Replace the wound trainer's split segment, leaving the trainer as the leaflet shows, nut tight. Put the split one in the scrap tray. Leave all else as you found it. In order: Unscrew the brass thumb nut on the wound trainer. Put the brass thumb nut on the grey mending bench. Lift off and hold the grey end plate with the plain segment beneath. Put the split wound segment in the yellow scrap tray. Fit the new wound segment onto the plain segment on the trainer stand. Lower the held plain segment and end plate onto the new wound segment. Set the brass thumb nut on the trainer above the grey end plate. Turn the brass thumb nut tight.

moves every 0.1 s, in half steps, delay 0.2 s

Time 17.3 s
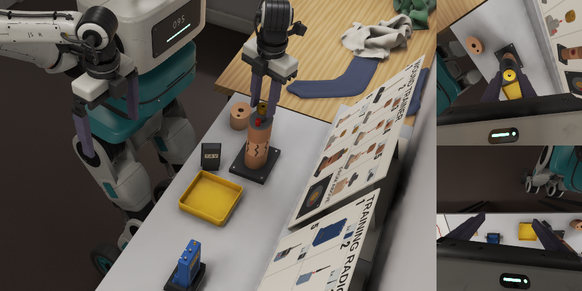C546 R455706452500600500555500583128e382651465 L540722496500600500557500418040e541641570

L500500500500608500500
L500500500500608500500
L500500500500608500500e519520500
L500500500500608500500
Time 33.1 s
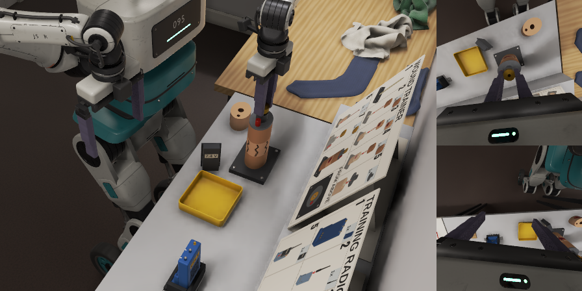C546 R459707452498600506563496578115e388646463 L540722496500600500551500586029e559667567

R542504508520530504500e542500466 L500498500500398500500
R542504508520530504500e540500468 L500498500500396500500
R544504505520530504500e538508467 L500498500500396500500
R542506506521530506500e537506471 L500496500500398500500
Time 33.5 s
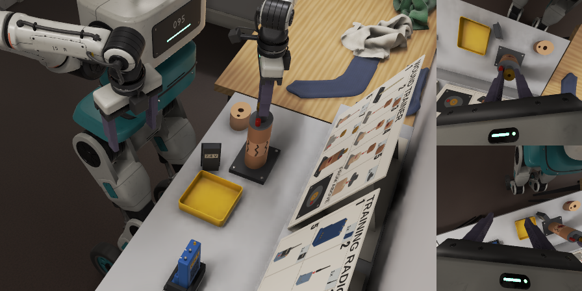C546 R468708454497597523579488560085e398644456 L540722496500600500478500598029e558663568

R542506508521530506500e535510472 L500496500500398500500
R544504507520530504500e531516471 L500496500500396500500
R544504505520530504500e528522470 L500496500500396500500
R544504505520530504500e525528467 L500496500500396500500
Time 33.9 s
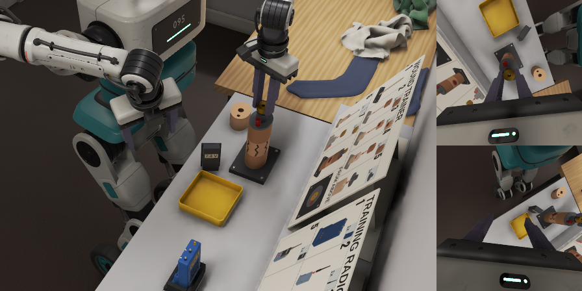C546 R478709455499592538591485538085e407646450 L540722496500600500415500553029e556659569

R546504506520530504500e521534466 L500494500500396500500
R545504504520530504500e519536467 L500494500500396500500
R545502504521530506500e517536469 L500494500500398500500
R545502504521530506500e516536472 L500494500499398498500
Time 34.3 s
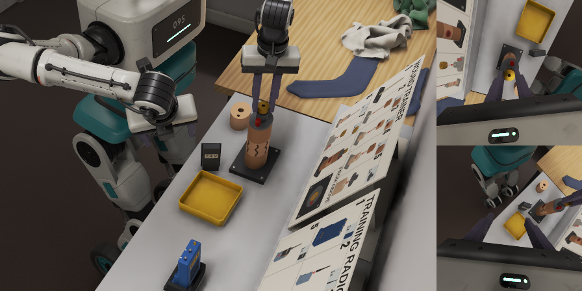C546 R488710457506585552598485513085e412653443 L540722496500600500403500476029e554655570

R545504504520530504500e513538475 L500494500499396498500
R545504504520530504500e510538478 L500492500500396500500
R545502504520530504500e508538481 L500492500500398500500
R547502504520530504500e507536481 L500492500499398498500e471470501
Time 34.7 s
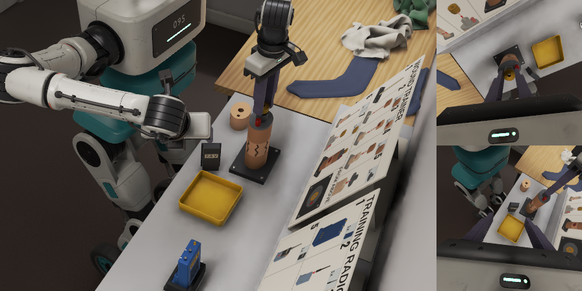C546 R498710457516577562599490488085e416661437 L540722496500600500450500414029e550649570

R545502502520530504500e505534484 L500492500499396498500e470468499
R539502502518526505500e503522491 L500492500500396500500e470472499
R528502502513520502500 L501494502500404500500e472476498
R517500501506510500500 L501500502502442499500
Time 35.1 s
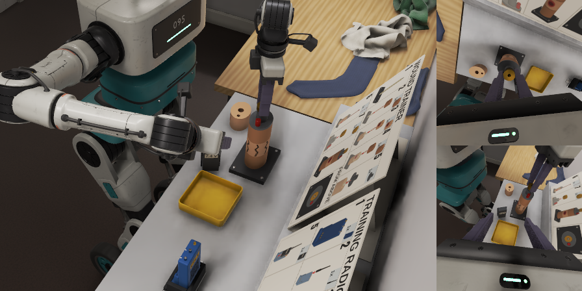C546 R508711458527567569594498465085e418667434 L540721496500600500527500404029e544643570

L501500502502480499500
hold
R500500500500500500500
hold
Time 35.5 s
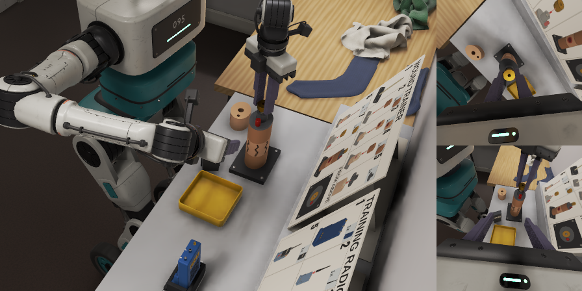C546 R511711458531564570591500459085e418668434 L540720496500600500560500420029e542642570

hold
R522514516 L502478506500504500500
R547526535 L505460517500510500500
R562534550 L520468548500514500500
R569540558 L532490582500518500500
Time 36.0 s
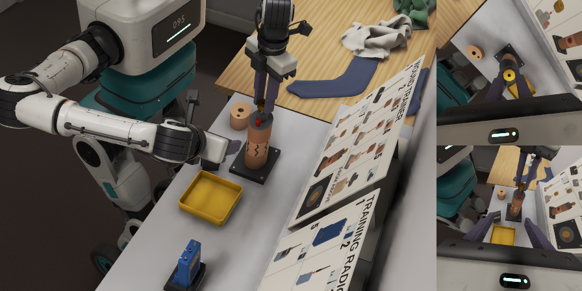C546 R515713461531564570591500459085e423666433 L540717497500600500557500418029e542640572

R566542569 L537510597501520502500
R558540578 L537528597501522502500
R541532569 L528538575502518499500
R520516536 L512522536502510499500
